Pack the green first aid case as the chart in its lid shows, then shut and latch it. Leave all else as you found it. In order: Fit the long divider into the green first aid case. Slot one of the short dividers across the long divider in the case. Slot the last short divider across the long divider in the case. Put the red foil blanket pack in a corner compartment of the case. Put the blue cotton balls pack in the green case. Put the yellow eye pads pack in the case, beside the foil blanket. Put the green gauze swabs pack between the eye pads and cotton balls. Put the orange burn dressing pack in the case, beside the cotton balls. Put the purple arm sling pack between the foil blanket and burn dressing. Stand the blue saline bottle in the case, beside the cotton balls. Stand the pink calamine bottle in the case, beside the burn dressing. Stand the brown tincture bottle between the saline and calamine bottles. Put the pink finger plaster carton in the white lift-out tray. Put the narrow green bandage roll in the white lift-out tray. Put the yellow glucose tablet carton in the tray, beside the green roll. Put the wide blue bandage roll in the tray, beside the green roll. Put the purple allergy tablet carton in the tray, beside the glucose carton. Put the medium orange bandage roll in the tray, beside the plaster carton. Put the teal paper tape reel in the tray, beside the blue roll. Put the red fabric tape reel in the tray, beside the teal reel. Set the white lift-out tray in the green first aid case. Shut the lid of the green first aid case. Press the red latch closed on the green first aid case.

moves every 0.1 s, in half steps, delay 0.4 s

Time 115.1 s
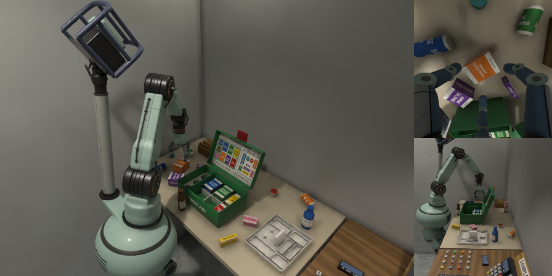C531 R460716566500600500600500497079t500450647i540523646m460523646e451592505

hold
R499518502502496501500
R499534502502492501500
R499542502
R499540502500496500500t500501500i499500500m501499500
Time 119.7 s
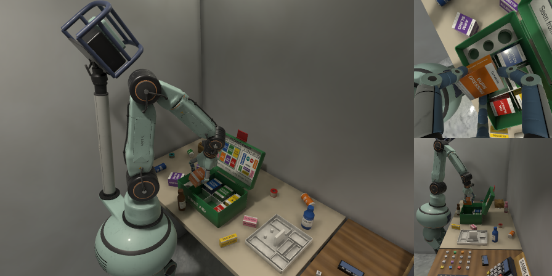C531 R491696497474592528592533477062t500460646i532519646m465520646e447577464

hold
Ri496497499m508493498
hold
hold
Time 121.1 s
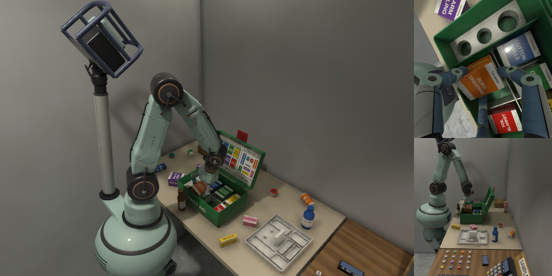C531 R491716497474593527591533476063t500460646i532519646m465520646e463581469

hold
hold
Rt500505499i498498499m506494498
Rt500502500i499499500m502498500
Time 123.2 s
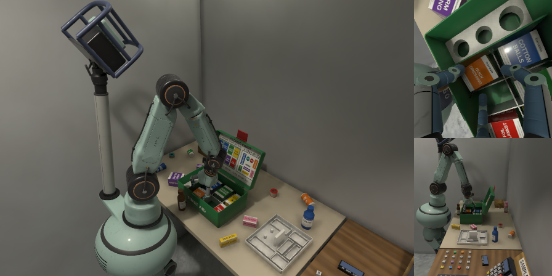C531 R489715499475593527593530481080t500451647i541524646m459524647e463581470

R426474577494434475500
R427508580492434478500
R428536578491434480500
R433552572491440483500
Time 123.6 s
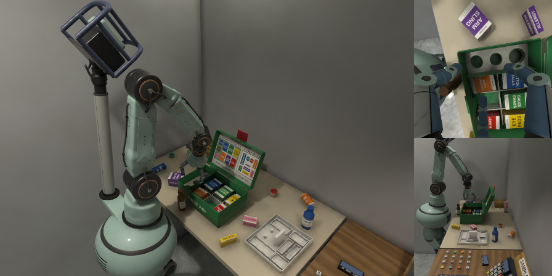C531 R477702512485598516597512520086t500449646i544525646m456526647e443576463

R444554560492450488500
R463548540495466493500
R481540521497482498500
R492524507500494500500
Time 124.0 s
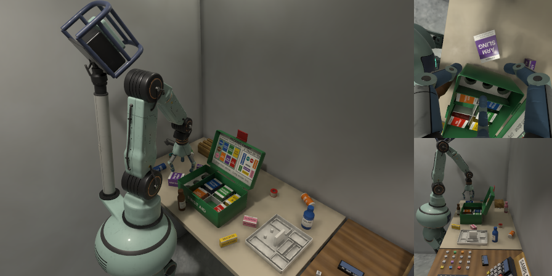C531 R461707528497600504577500563086t500449646i544525646m456526647e447578472

hold
hold
hold
hold
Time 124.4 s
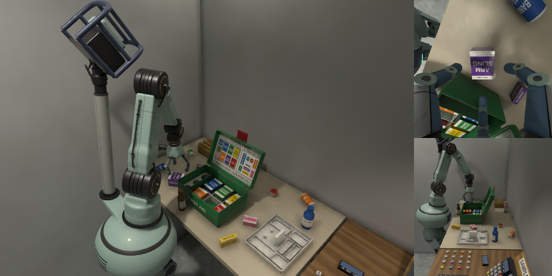C531 R456715534500600500566500575086t500449646i544525646m456526647e448581483

R498518499
R498534499
R498542499
R498542499497500500500t500501500i499499500m501499500
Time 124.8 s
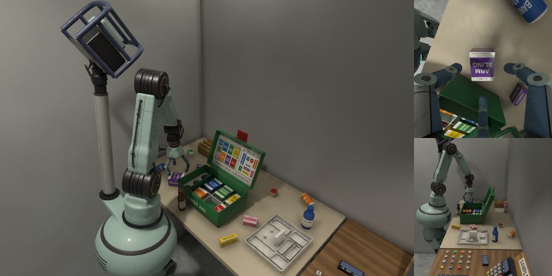C531 R456715534500600501566500575086t500449646i544525646m456526647e448581484

R498536499t500505500i494497500m506497500
R500530500t500501500i499500500m500499500
R500518500t500504500i495497500m505497500
Rt500500501i501500500m499500500
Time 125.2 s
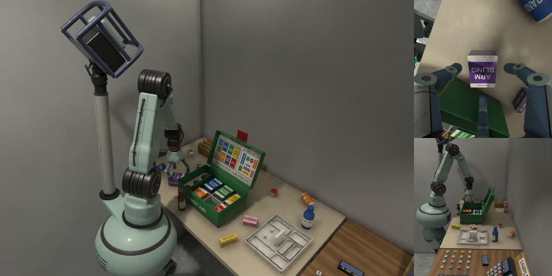C531 R456723534500600500566500575086t500449646i544525646m456526647e450584490

Rt500500501
Rt500505500i496498500m504498500
hold
hold
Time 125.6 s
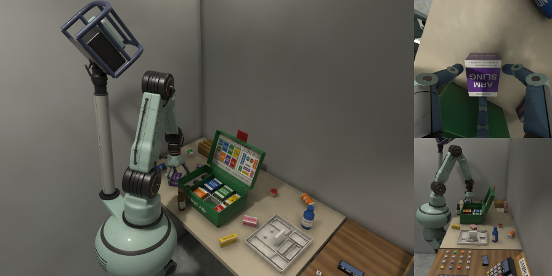C531 R455728534500600499566501575078t500452647i541523646m459523647e451587496

Rt500505500i496498500m504498500
Rt500505500i496498500m504497500
Rt500505500i496497500m504497500
Rt500502499m503498499
Rt500505498i493495498m507496498
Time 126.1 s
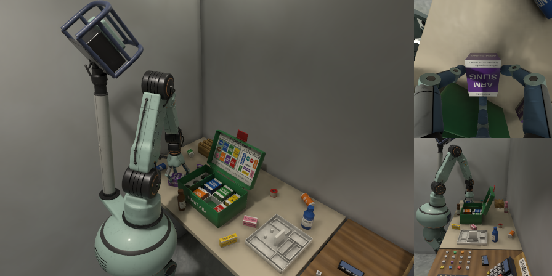C531 R455728534500600499566501575070t500457647i537522646m463522647e451587496

Rt500507498i491494498m509495498
Rm508496498
hold
hold
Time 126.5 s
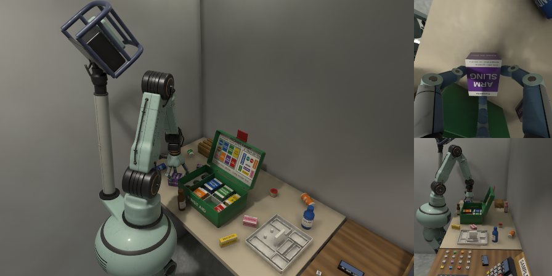C531 R455728534500600499566501575066t500459647i536521647m465520647e451587496

R500476500
R501450498500498500500
R500428497502490501500
R502412497500478500500
R516404482500464500500
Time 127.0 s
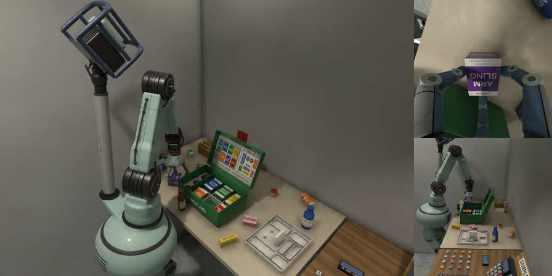C531 R455728534500600499566501575063t500460646i535520646m466519646e451586494

R535412462499456502500
R559440435499456502500
R579476417500458500500
R585494409498458499500
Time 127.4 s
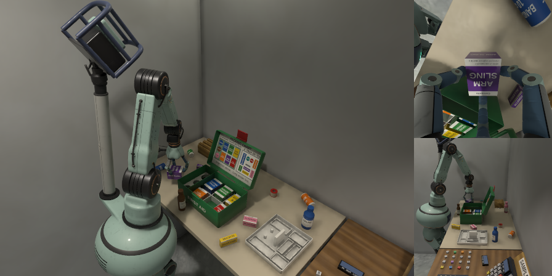C531 R456710533500600500556500583063t500460646i535520646m467519646e447579476

R586498408498460499500
R585498409498462499500
R585498409498460499500
R584498411498462499500
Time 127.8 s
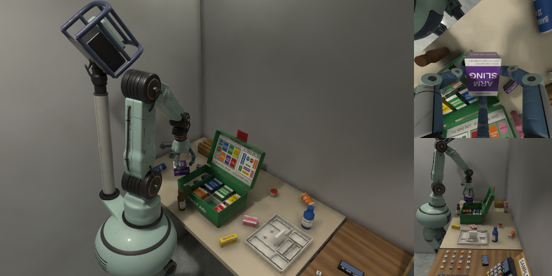C531 R470700518499600501526500597063t500460646i535520646m467519646e442576461

R576498420497466498500
R560498438497474498500i493494498m505497499
R539500457498482499500
R520500478
